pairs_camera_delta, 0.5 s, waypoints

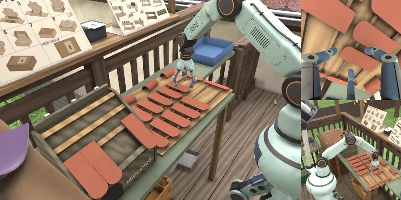R 190 -95 1274, 3 82 56, -75 -35 56, 77, tips 0 -47 146, 40 23 147, -40 23 146. Base. Camera 728, -4 -82 -57

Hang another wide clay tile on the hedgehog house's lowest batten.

position x=+2 y=-4 z=+13 rotation rx=+0.0 ry=+0.5 rz=+0.0 grip=+1 thumb thumb_x=+0 thumb_y=+0 thumb_z=+0 index index_x=+1 index_y=+0 index_z=+0 middle middle_x=+0 middle_y=+0 middle_z=+0 | base forward=+0 left=+0 turn_left=+0.0
